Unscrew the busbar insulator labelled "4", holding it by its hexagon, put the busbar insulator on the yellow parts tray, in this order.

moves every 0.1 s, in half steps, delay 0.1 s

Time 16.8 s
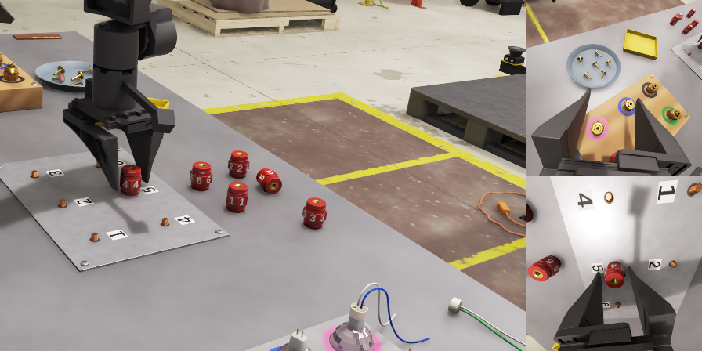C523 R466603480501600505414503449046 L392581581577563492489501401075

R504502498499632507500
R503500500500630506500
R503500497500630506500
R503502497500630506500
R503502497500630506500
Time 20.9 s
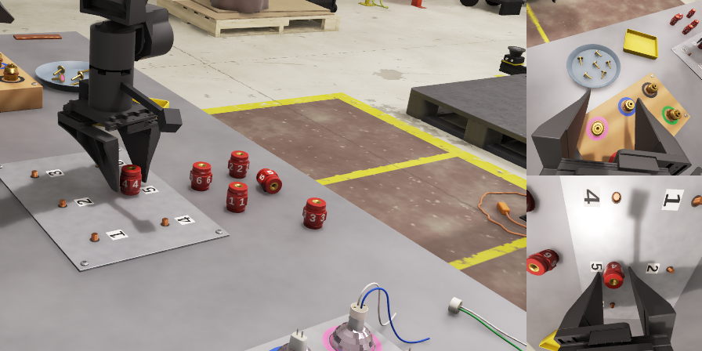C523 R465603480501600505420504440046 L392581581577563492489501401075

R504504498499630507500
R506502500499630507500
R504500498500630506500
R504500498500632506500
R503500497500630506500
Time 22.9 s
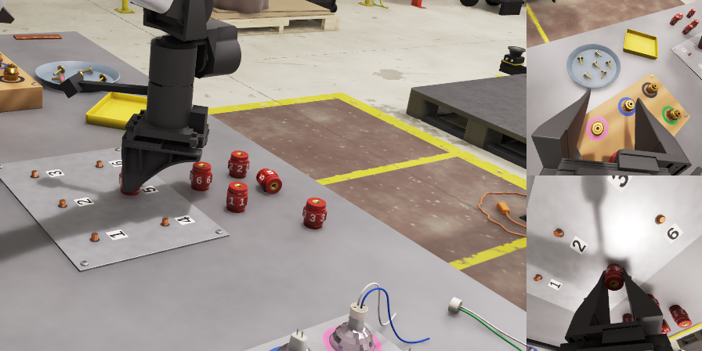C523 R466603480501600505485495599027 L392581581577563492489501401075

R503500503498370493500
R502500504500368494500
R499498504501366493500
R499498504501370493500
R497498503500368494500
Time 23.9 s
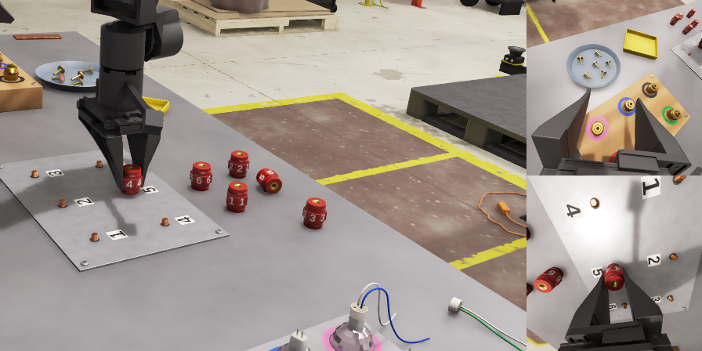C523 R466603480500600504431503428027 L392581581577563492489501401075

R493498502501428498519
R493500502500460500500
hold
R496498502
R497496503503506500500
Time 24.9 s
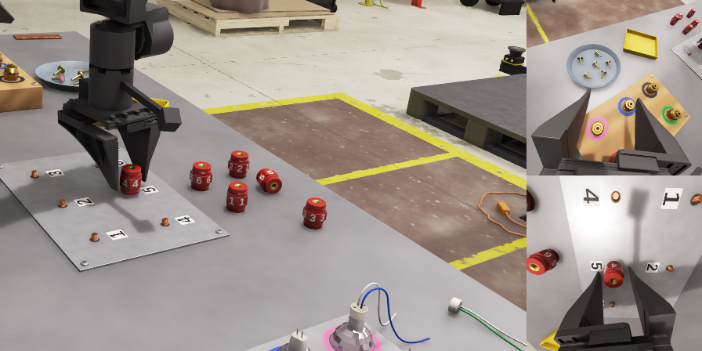C523 R465603480501600505420504441046 L392581581577563492489501401075

R504502498499628507500
R504502498499630507500
R503500497500630506500
R503500497500630506500
R503500497502632507500
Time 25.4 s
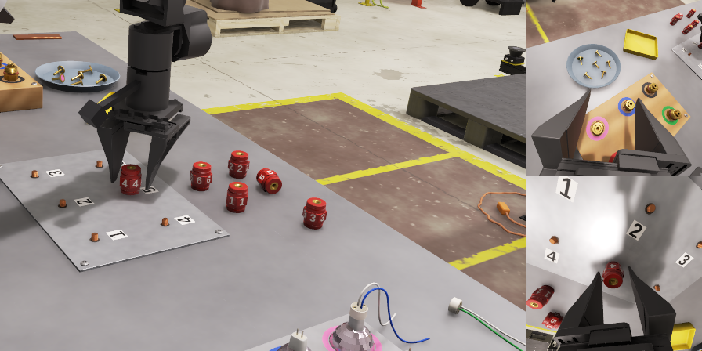C523 R466603480501600505411499546046 L392581581577563492489501401075

R504500498502630507500
R501500496499628507500
R501496496500630506500
R501494498502624504500
R503494500503602503500
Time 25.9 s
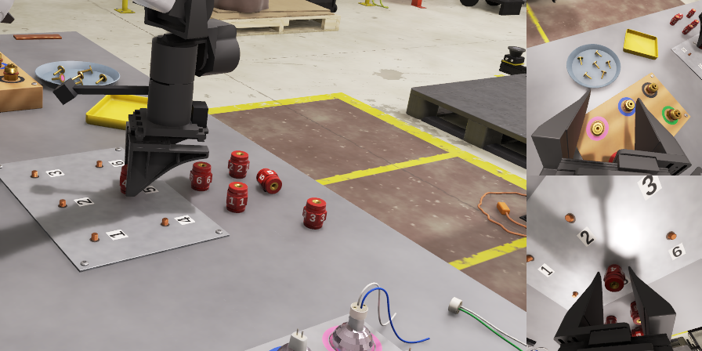C523 R467603479501600504502496600046 L392581581577563492489501401075

R503496500503572503474
R503496500502540501500
hold
R501498498
hold
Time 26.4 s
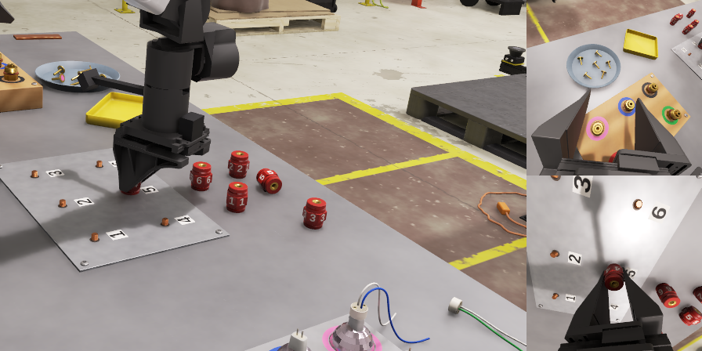C523 R467603479501600504543496590027 L392581581577563492489501401075

hold
R500498500500458497490
R500498500500412494500
R503498500500382494500
R502498501500372494500
R502498501501368493500
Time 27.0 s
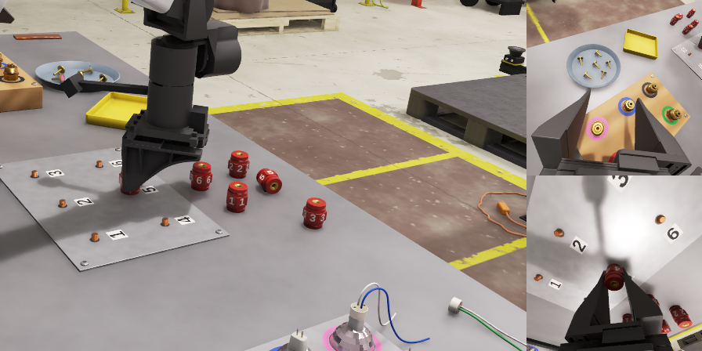C523 R466603479501600504485496599027 L392581581577563492489501401075

R502498501501370493500
R500498503500368494500
R499498504500370494500
R499498504500370494500
R497498503500370494500
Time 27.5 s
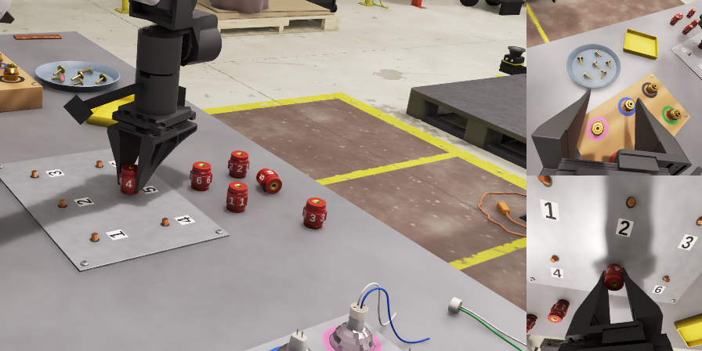C523 R466603480501600505405499530027 L392581581577563492489501401075

R496498505500370494500
R495498503501368496500
R495498503501370496500
R495496503501372496500
R495498503501396496500
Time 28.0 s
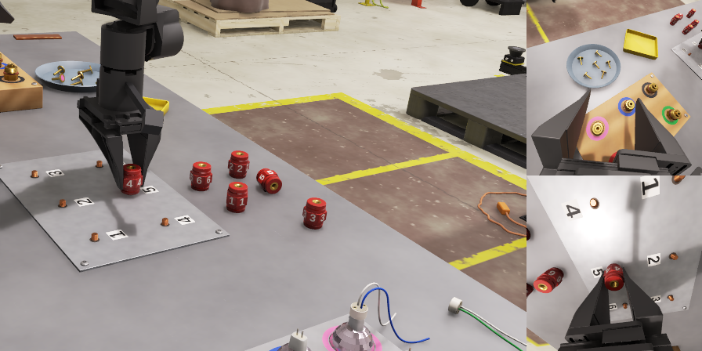C523 R466603480501600504431503428027 L392581581577563492489501401075

R495498503501426498519
R493498502502458501500
R493498502502482501500
hold
R497498503502506501500
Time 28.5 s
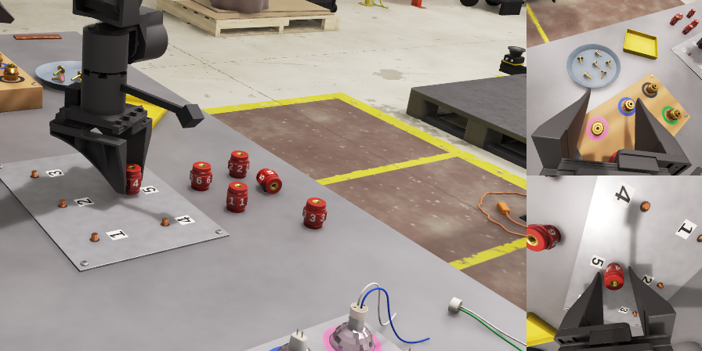C523 R465603480500600504468504405046 L392581581577563492489501401075

R500500503502544501500
R502500504502586504500
R500502506500616506500
R499502504500624506500
R502502501500628506500
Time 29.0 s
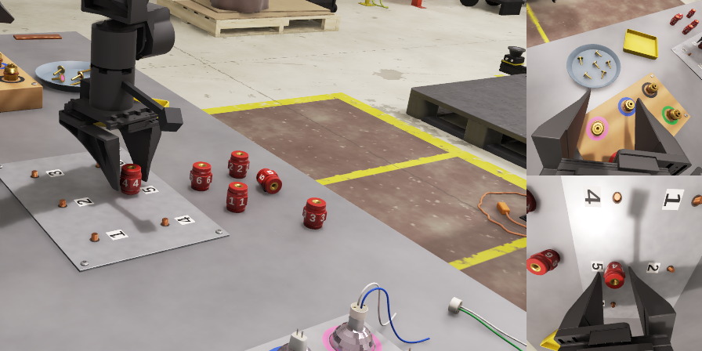C523 R466603480501600505420503440046 L392581581577563492489501401075

R504502498501630508500
R505502497501630508500
R505502497499630507500
R504500498499630507500
R503500500500630506500
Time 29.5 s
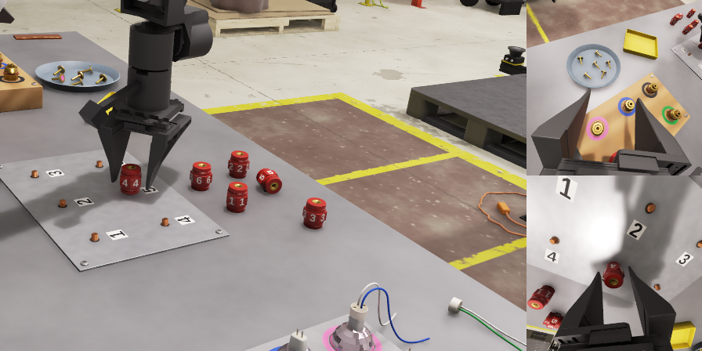C523 R467603480501600505411498546046 L392581581577563492489501401075

R503500497500630506500
R501500496499630507500
R501498496500628506500
R503494497502624504500
R503492497503600503500
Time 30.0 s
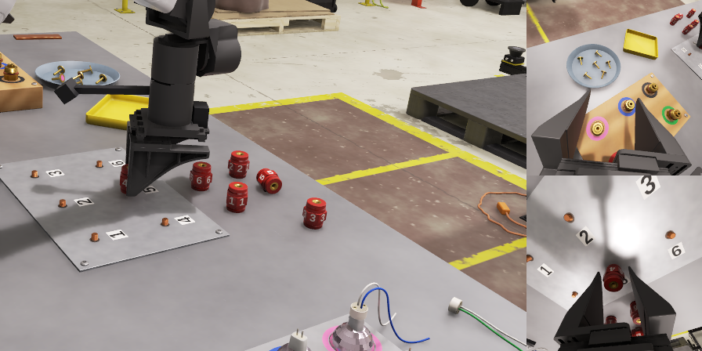C523 R467604479501600504502496600046 L392581581577563492489501401075

R504494498502570501474
R503498500500538500500
R501498498501516498500
R501498498
R501498498501494498500
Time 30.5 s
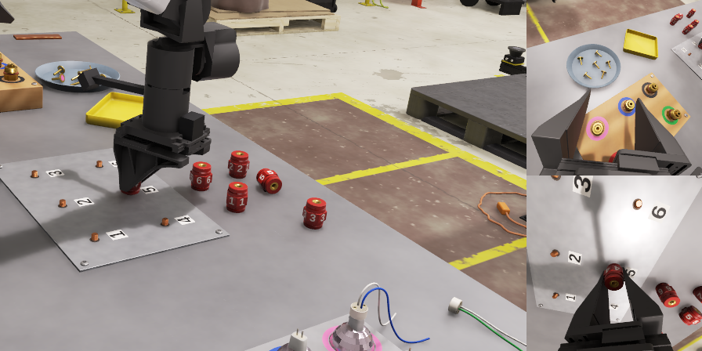C523 R467603479501600505544495590027 L392581581577563492489501401075

R501500498500456497500
R501500498500412494490
R504500498500384494500
R503500500498372493500
R503500500498368493500
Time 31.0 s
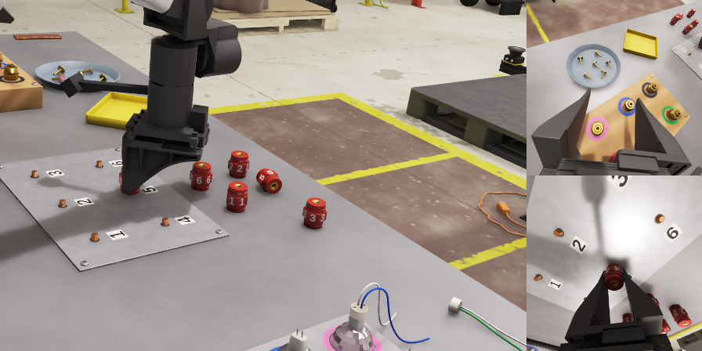C523 R466603479501600505486495599027 L392581581577563492489501401075

R502500501500370494500
R502500501500368494500
R502498501501370493500
R500498503501370493500
R499498502500370494500
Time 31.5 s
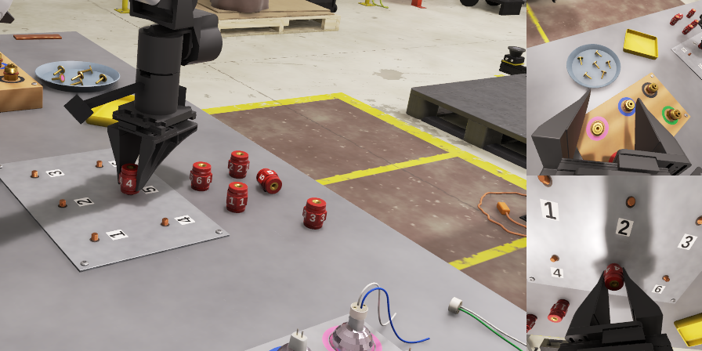C523 R466603480500600505405499530027 L392581581577563492489501401075

R496498502500368494500
R496498502501370493500
R496498502500370494500
R494498500501374496500
R494498500501398496500
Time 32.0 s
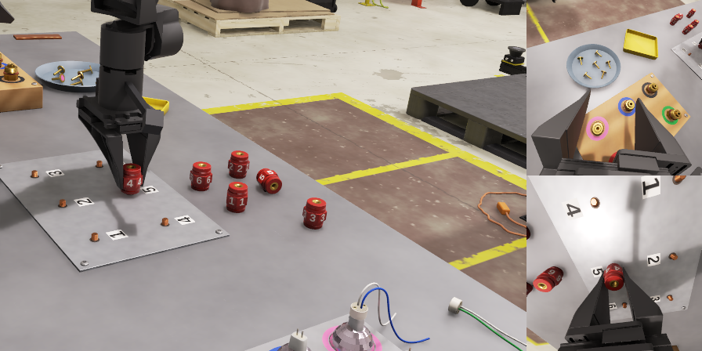C523 R466603480500600504431503428027 L392581581577563492489501401075

R494498500500428497519
R494500500500462500500
hold
hold
R497496503503506500500
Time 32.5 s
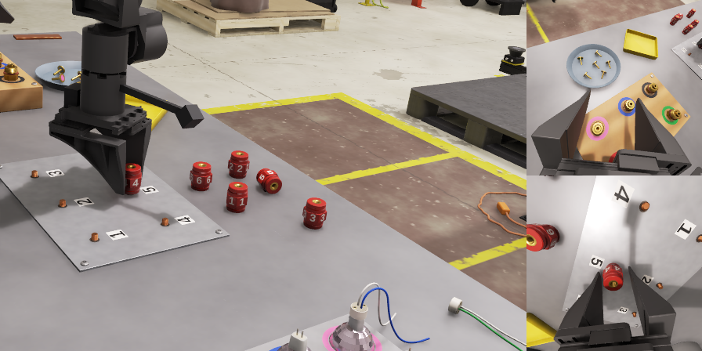C523 R465603480500600504468503405046 L392581581577563492489501401075

R500496503503544503500
R500498503502586504500
R501498508502614504500
R500502506500624506500
R500504503500630506500
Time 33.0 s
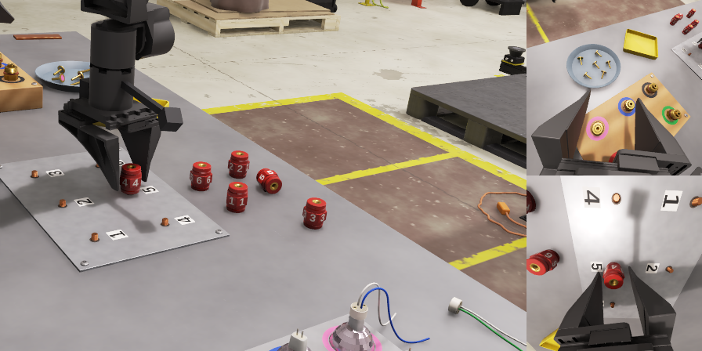C523 R466603480501600505420504440046 L392581581577563492489501401075

R501504498499630507500
R503502497501630508500
R505500497500628506500
R505500497500630506500
R504500498500628506500
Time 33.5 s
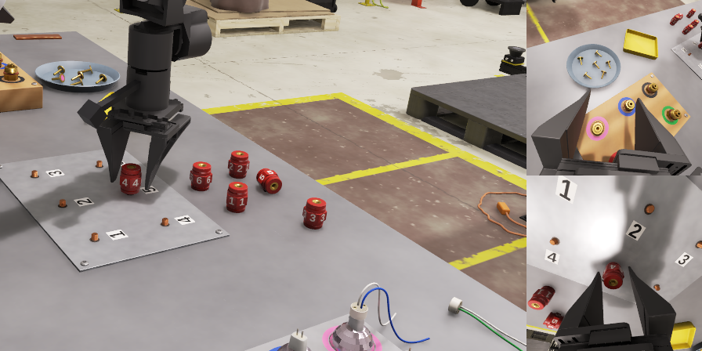C523 R466603480501600505411499546046 L392581581577563492489501401075

R503500497499628507500
R501500496501630508500
R501500493501630508500
R501496493500624506500
R501494498503600503500
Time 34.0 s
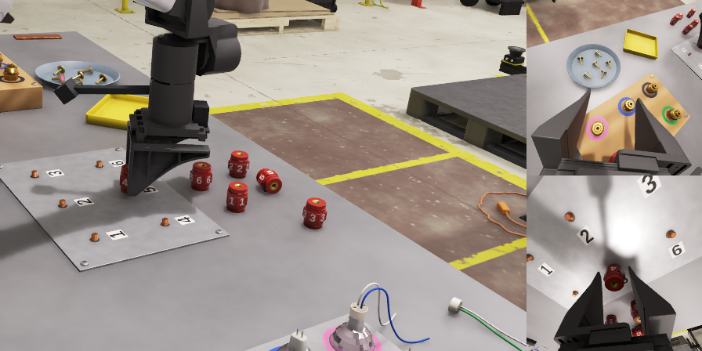C523 R467603479500600504503496600046 L392581581577563492489501401075

R502494501502570501474
R503498500502538501500
R503498500
hold
hold
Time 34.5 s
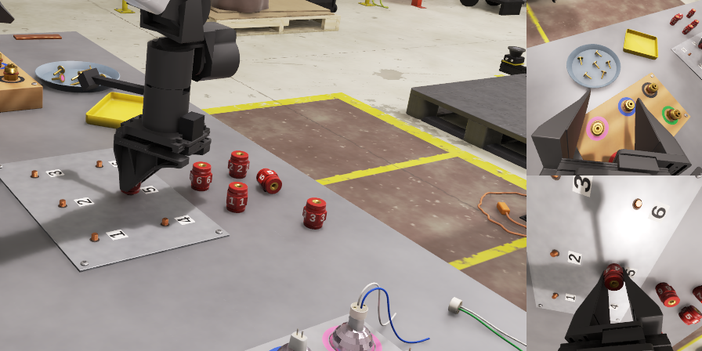C523 R467603479501600505543496590027 L392581581577563492489501401075

hold
R501498498500458497490
R500500500500412494500
R501498498500382494500
R501498498500372494500
R503498500500368494500
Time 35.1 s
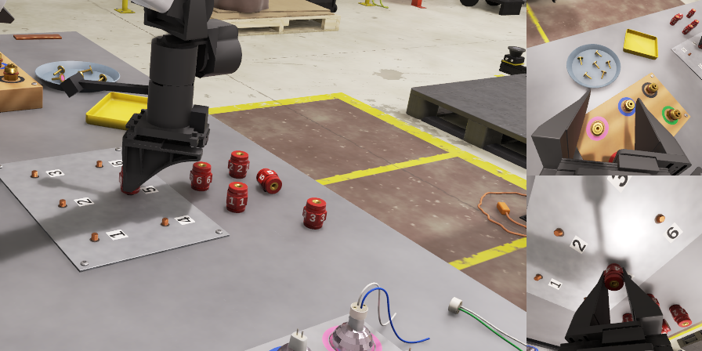C523 R466603479501600505486495599027 L392581581577563492489501401075

R503498500500368494500
R500498500500370494500
R499498502501368493500
R497498503500368494500
R496498502500368494500
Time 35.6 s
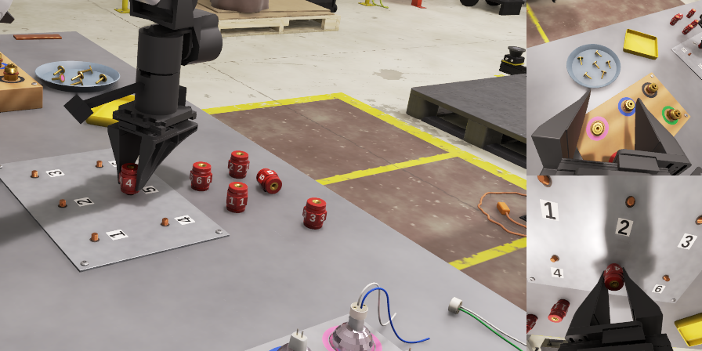C523 R466603480501600505405499530027 L392581581577563492489501401075

R495498503500370494500
R494498500500370494500
R494498500501370496500
R494498500501374496500
R494498500501396496500
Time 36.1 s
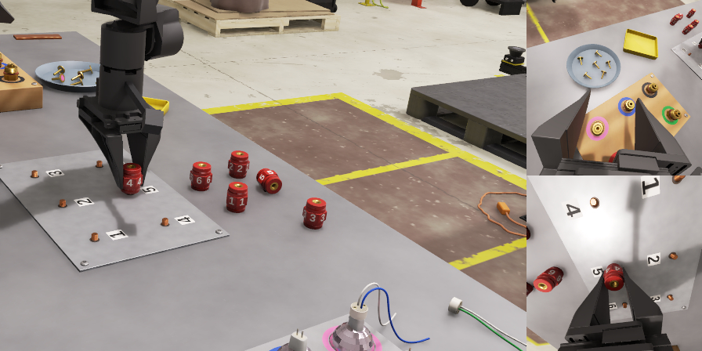C523 R466603480500600505431503428027 L392581581577563492489501401075

R494498500500426497519
R494498500500462500500
R494498500502486501500
R496498502
R497498503503506500500
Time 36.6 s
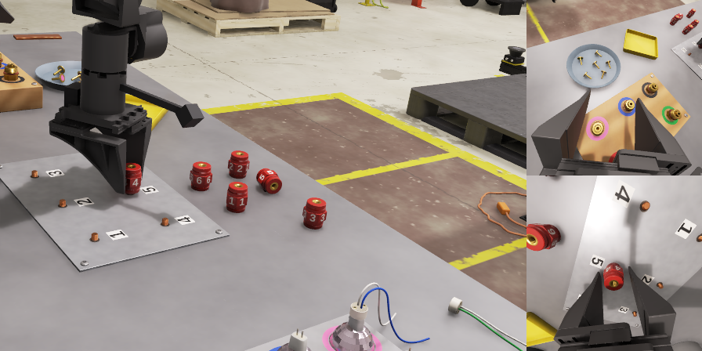C523 R465603480500600504468504405046 L392581581577563492489501401075

R497498503502544501500
R500498503502586504500
R503500505500616506500
R502502504500626506500
R502504501501628508500
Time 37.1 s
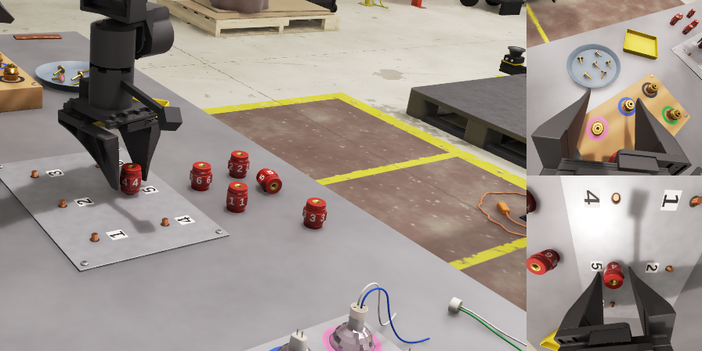C523 R466603480501600505420503440046 L392581581577563492489501401075

R503504497501630508500
R504502498499632507500
R504500498500630506500
R503500500500628506500
R503500497499630507500
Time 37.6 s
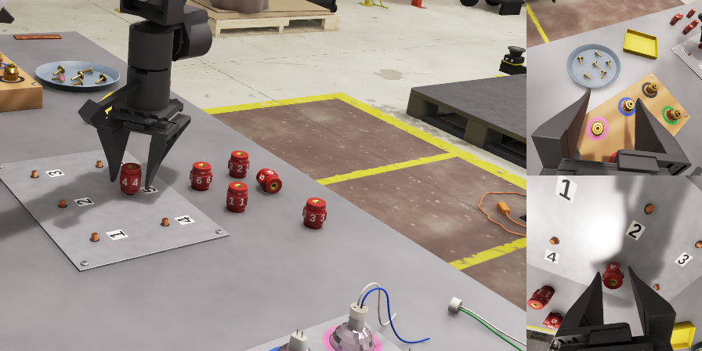C523 R466603480501600506411499546046 L392581581577563492489501401075

R503500497499630507500
R505500497500630506500
R502500494500630506500
R501496496502624504500
R501494498503602503500
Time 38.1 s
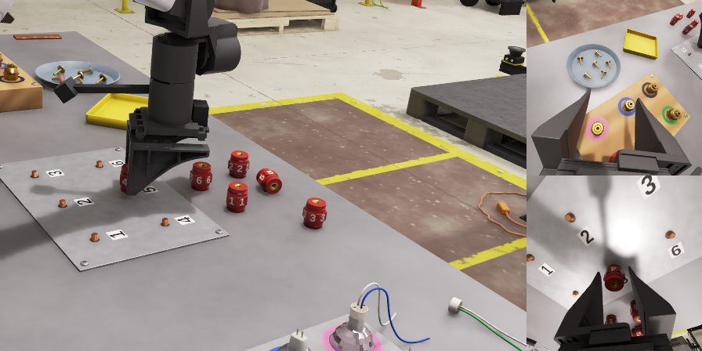C523 R467603479501600504502496600046 L392581581577563492489501401075

R503494500502572501474
R504496501500538500500
hold
hold
R503498497501496498500
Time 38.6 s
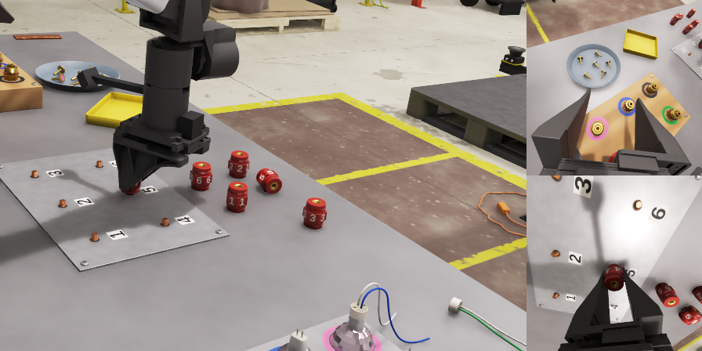C523 R467603479501600504543496590027 L392581581577563492489501401075

R501498498500458497500
R501500498500414494490
R504500498500384494500
R503500500498374493500
R503500500499370492500
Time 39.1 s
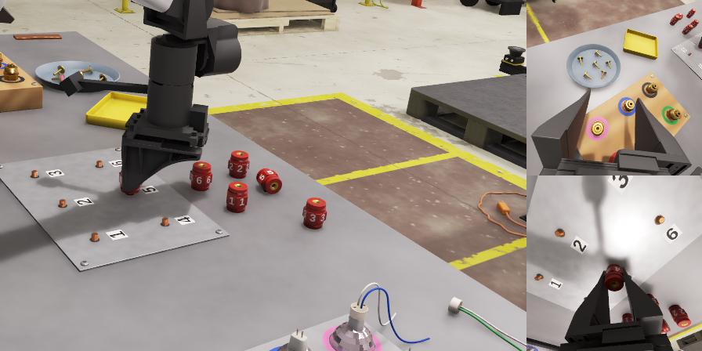C523 R466603479500600505496495600027 L392581581577563492489501401075

R502500501501368493500
R500500503500368494500
R500500503498368493500
R499498504500368494500
R497498503500370494500
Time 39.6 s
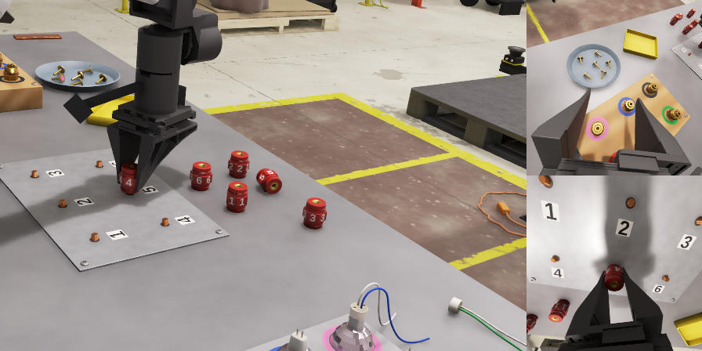C523 R466603480500600505408499540027 L392581581577563492489501401075

R496498505501370493500
R495500503501370493500
R493498505501370496500
R492498504501376496500
R493498502501400496500
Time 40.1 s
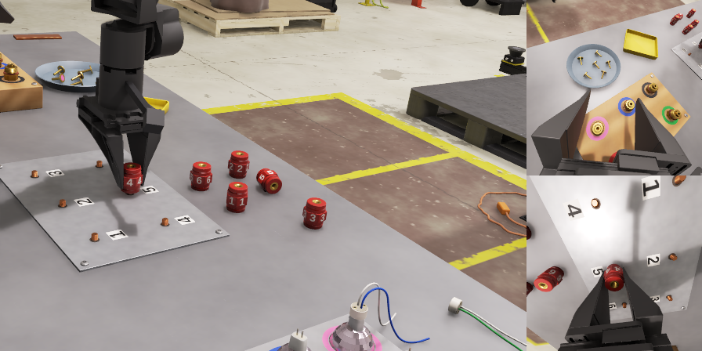C523 R466603480500600504431503428027 L392581581577563492489501401075

R492498501501426498519
R492500501500460500500
R492500501
R495498503502496501500
R497498503502506501500
